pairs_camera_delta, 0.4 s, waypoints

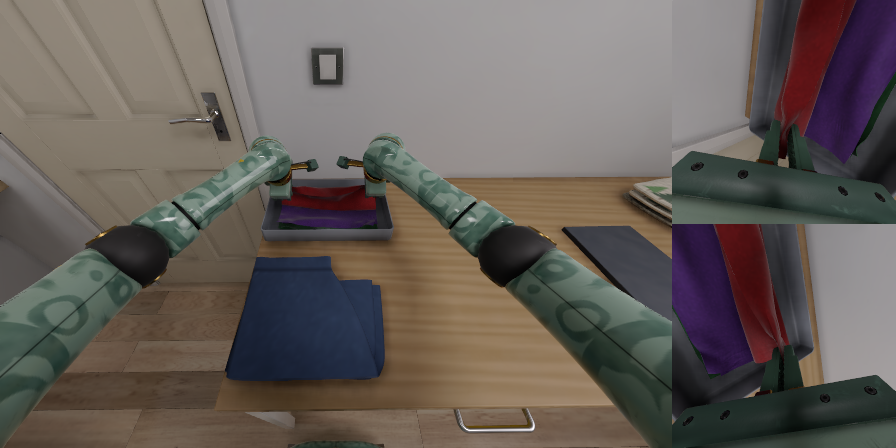R 98 -113 691, -1 14 99, -2 -99 14, 3. L -142 -104 695, -1 16 99, -1 99 -16, 12. Base. Head 0 46. Camera 517, 0 -70 -72

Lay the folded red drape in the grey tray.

R: position x=+1 y=+29 z=+2 rotation rx=-4.6 ry=+0.0 rz=+0.0 grip=-3 | L: position x=+0 y=+26 z=-1 rotation rx=-4.1 ry=+0.0 rz=+0.0 grip=-6 | base forward=+0 left=+0 turn_left=+0.0
